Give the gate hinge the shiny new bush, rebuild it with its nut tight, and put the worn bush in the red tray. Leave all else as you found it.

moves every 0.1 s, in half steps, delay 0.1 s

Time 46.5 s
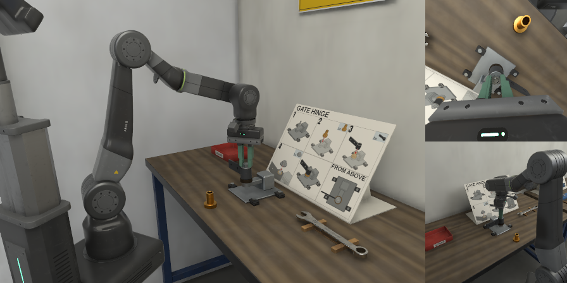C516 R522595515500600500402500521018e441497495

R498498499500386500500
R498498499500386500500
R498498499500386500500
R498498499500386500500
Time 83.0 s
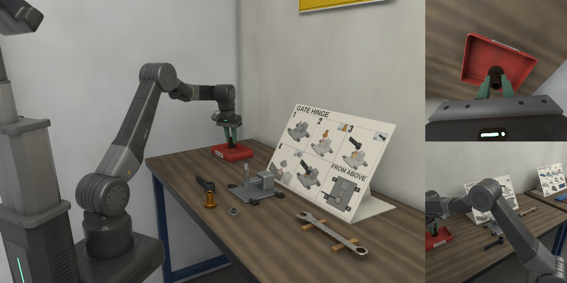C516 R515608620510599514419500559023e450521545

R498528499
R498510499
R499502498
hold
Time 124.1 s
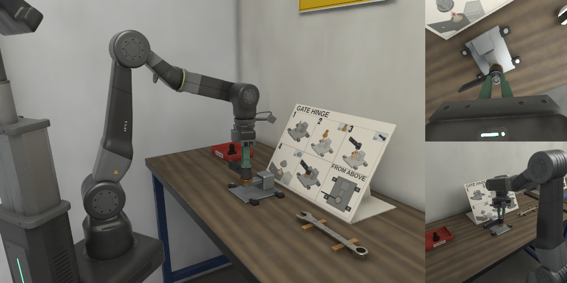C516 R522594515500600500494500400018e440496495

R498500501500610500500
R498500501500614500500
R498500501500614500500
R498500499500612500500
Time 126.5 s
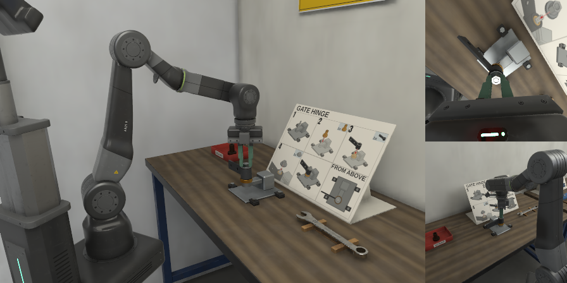C516 R522595514500600500598500479018e440496495

hold
hold
R496498501500500500519
hold
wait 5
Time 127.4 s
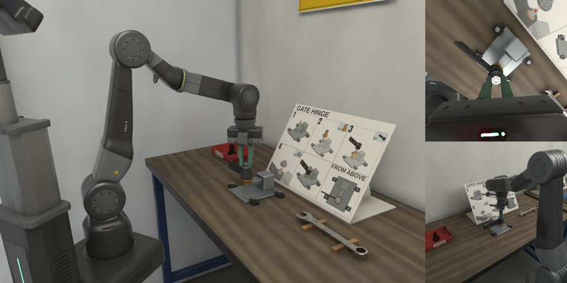C516 R522595514500600500596500472018e440496495

hold
hold
hold
R500500500500494500500
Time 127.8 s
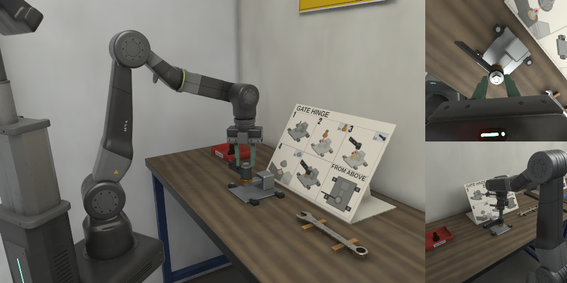C516 R522595515500600500596500472037e440496495

R498500501500472500500
R498500501502444499500
R498498501502416499500
R498498499500398500500
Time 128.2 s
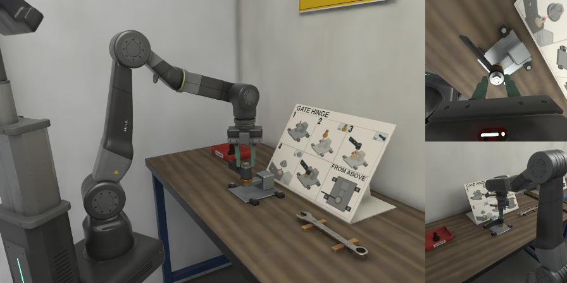C516 R522595515500600500600500494037e440496495

R498498501500392500500
R498498501500390500500
R498498501499388498500
R498500499499388498500
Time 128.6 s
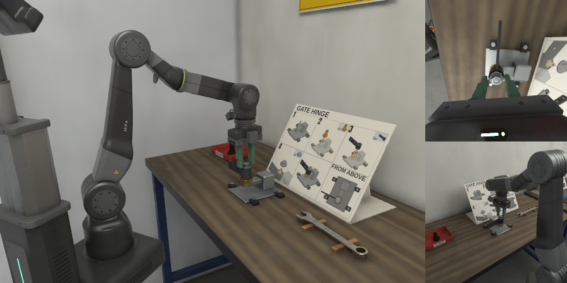C516 R522595515500600500567500574037e440496495

R498500499500390500500
R498498501500390500500
R498498501500390500500
R498498501500390500500
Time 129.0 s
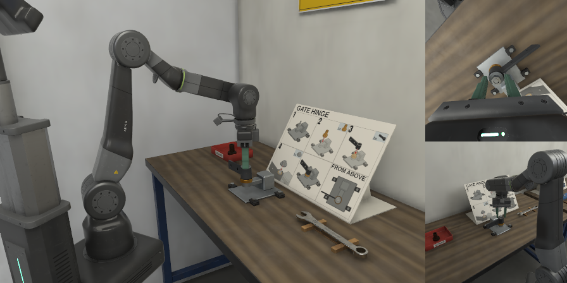C516 R522595515500600500500500600037e440496495

R499500498500388500500
R498500499500388500500
R498498501500390500500
R498498501499390498500
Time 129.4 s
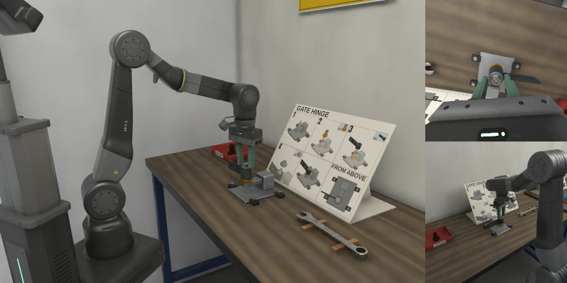C516 R522595515500600500419499559037e440496495

R498500501499388498500
R498498501500388500500
R498498501500390500500
R498500499500390500500
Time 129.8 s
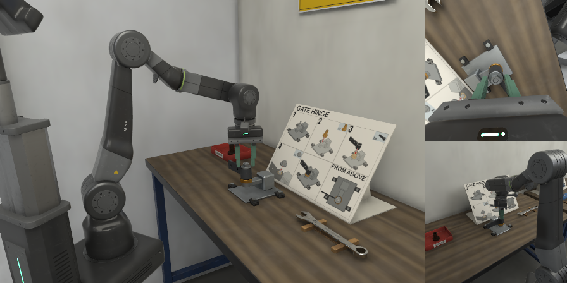C516 R522595515500600500401500489037e440496495

R498500499499390498500
R498498501499390498500
R498498501500388500500
R498498501500390500500
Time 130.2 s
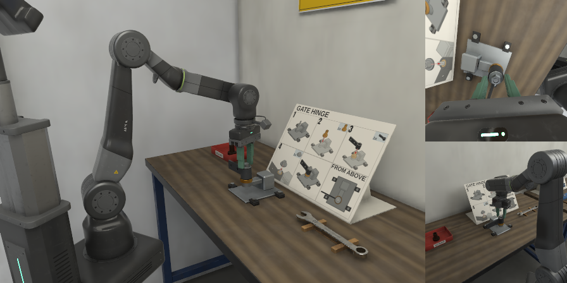C516 R522595515500600500450500414037e440496495

R498498499500404500500
R498498499500420500500
R498500501500444500500
R498500501500468500472
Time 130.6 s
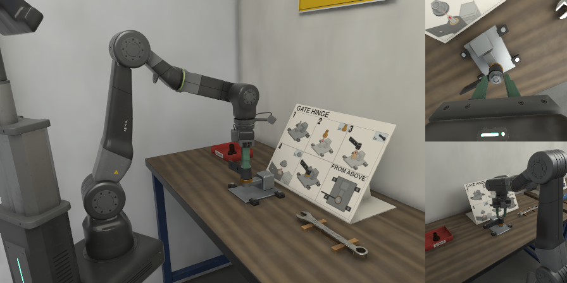C516 R522595515500600500515500401037e440496495

R498498501500486500500
hold
hold
hold
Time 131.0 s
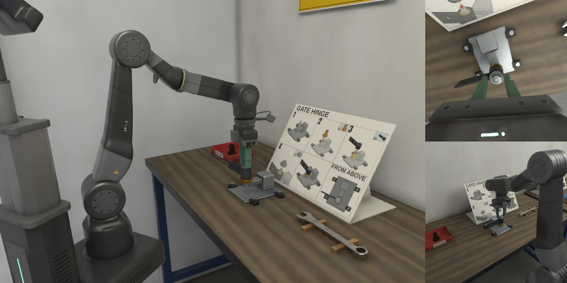C516 R522595515500600500524500403023e440496495

R498500501
R498500501500506500500
R498500501500528500500
R498500501502556499500
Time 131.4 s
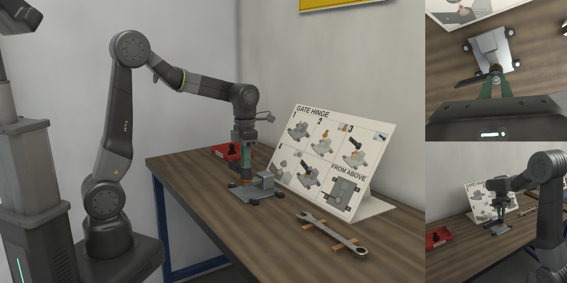C516 R522595515500600500523500403018e440496495

R498500501500586500500
R498500501500604500500
R498500501500612500500
R498500501500614500500
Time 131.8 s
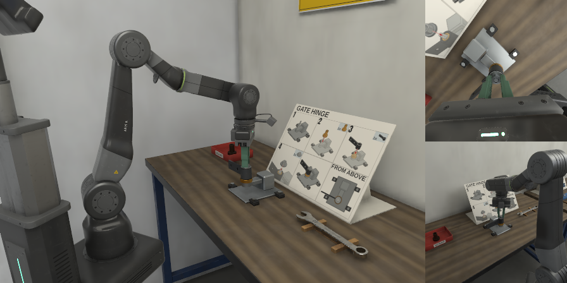C516 R522595515500600500465500406018e440496495

R498500499500614500500
R498500499500614500500
R498500499500614500500
R498500499500614500500
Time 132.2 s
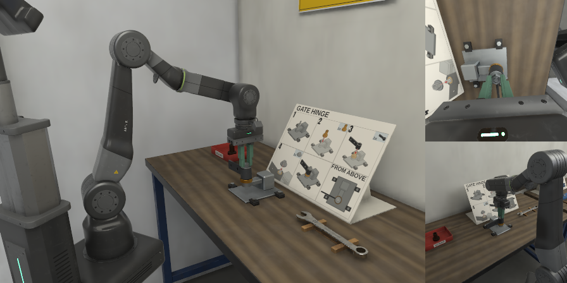C516 R522595515500600500406500466018e440496495

R498500499500614500500
R496500499500614500500
R496500499500614500500
R496500499500614500500
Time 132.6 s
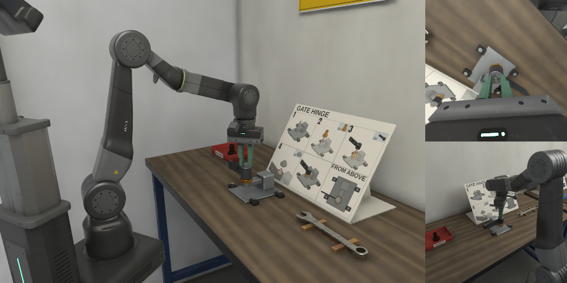C516 R522595515500600500418500558018e440496495

R496500499500614500500
R496500499500612500500
R496500499500612500500
R496500499501614502500
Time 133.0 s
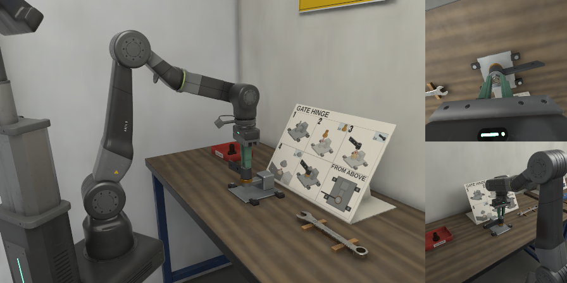C516 R522595515501600500479500598018e440496495

R494500500501614502500
R494500502500614500500
R494500502500614500500
R496500501500614500500
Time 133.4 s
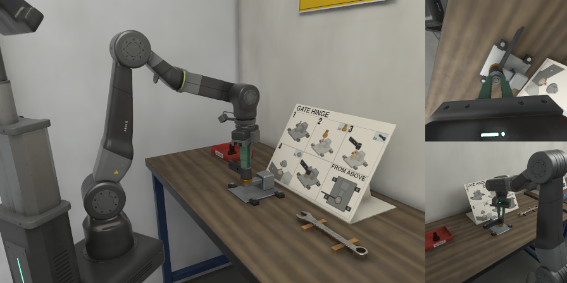C516 R522595514500600500569500573018e440496495

R496500501500614500500
R496500501500610500500
R496500501502594499500
R496500501502574499500
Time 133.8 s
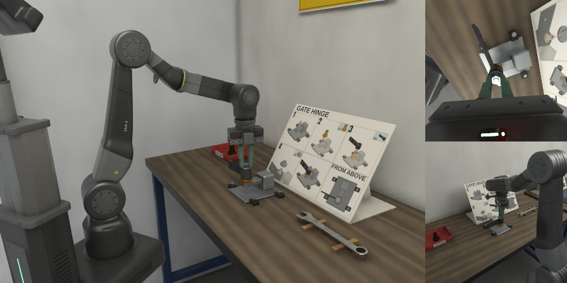C516 R522595514500600500600500507018e441496495

R496500501500542500500
R497500503500514500500
hold
hold
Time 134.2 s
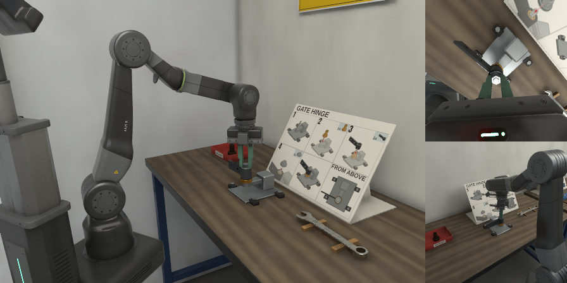C516 R522595514500600500596500472018e440496495

R498498501500500500500
hold
hold
hold
R498498501500500500519
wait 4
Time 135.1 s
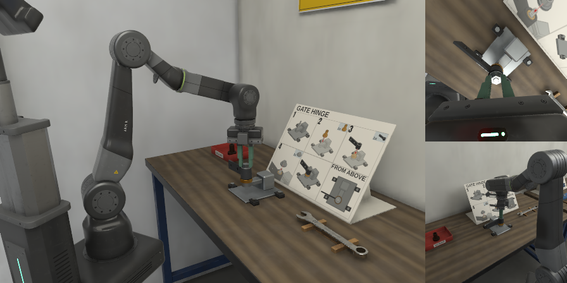C516 R522595514500600500596500472033e440496495

hold
R498500501500488500500
R498500501500462500500
R496500501500434500500
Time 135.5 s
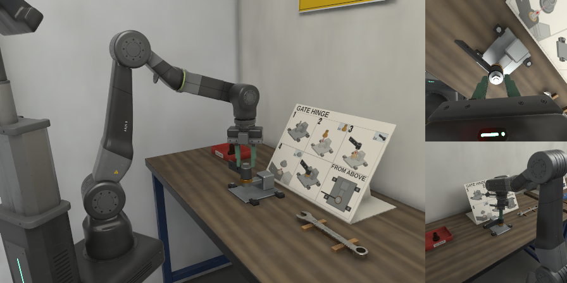C516 R522595515500600500598500479037e440496495

R496500501500410500500
R498498501500396500500
R498498499500390500500
R498498499500390500500
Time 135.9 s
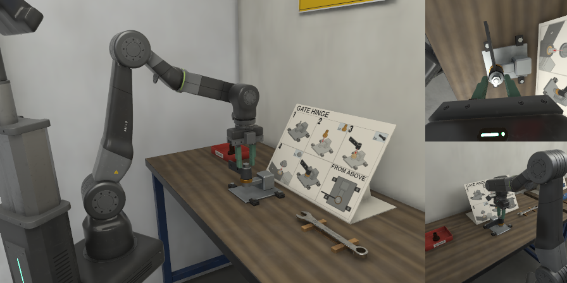C516 R522595515500600500589500546037e440496495

R498498501500390500500
R498500501500388500500
R498500501500388500500
R498498499500390500500
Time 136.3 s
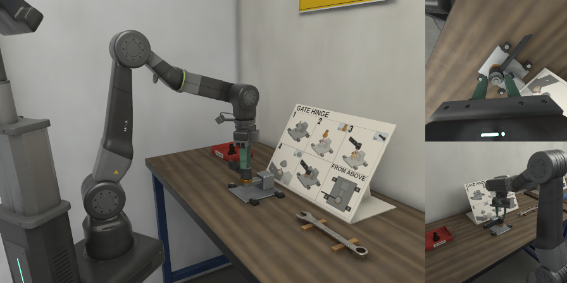C516 R522595515500600500525500597037e440496495

R498498499500390500500
R498498501500390500500
R498500501500390500500
R500500500500388500500
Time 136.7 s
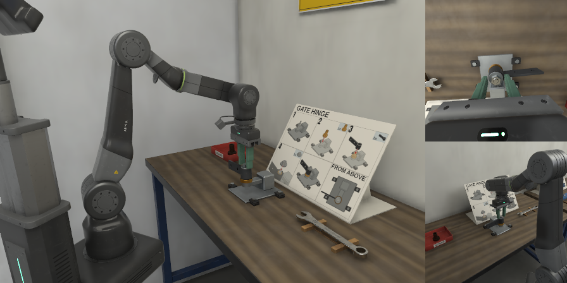C516 R522595515500600500437500577037e440496495

R499498498500388500500
R498498499500390500500
R498498501499390498500
R498500501499388498500
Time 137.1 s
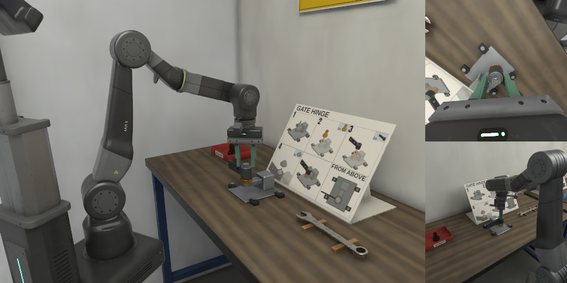C516 R522595515500600500400500505037e440496495

R498500501500388500500
R498498501500390500500
R498498501500390500500
R498498499500390500500
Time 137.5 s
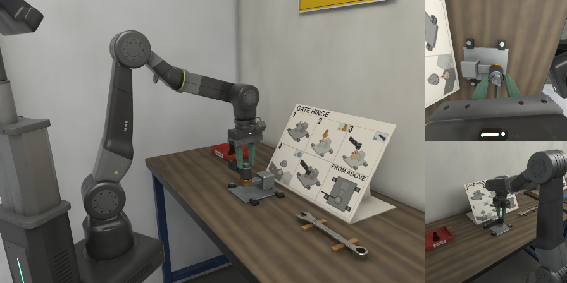C516 R522595515500600500423500436037e441496495

R498500499500390500500
R498498501500394500500
R498498501500406500500
R498498501502426499500
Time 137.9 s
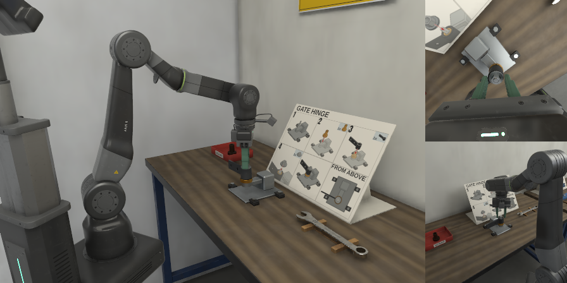C516 R522595515500600500500500400037e441497495

R498500499502452499500
R498500499500474500472
hold
hold
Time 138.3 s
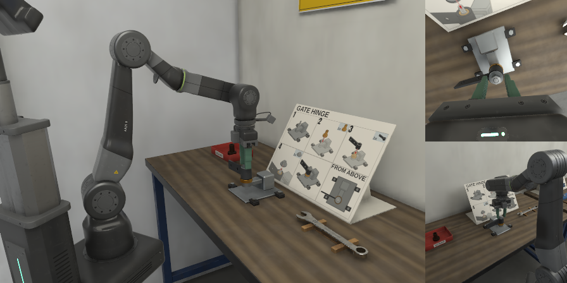C516 R522595515500600500524500403025e441497495

R498498501
hold
hold
R498498501500510500500
R498498501500538500500
